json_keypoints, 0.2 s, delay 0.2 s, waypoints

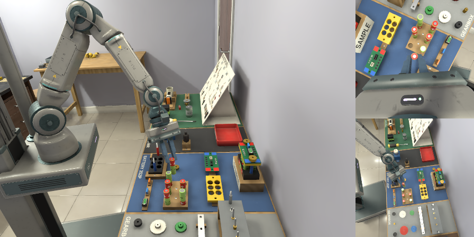R 489 -177 98, 15 -46 -87, -95 -31 0, 17. Base. Camera 439 -854 623, 11 87 -48, 99 -16 -6
{"arm": {"points": [470.1, -121.5, 203.2, 506.3, -171.2, 98.5, 470.9, -182.9, 98.4]}, "base": [0.0, 0.0, 0.000]}

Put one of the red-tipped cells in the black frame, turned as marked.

{"arm": {"points": [441.5, -81.9, 208.2, 475.4, -132.4, 103.4, 443.9, -142.7, 103.4]}, "base": [-0.1, 0.0, 0.000]}
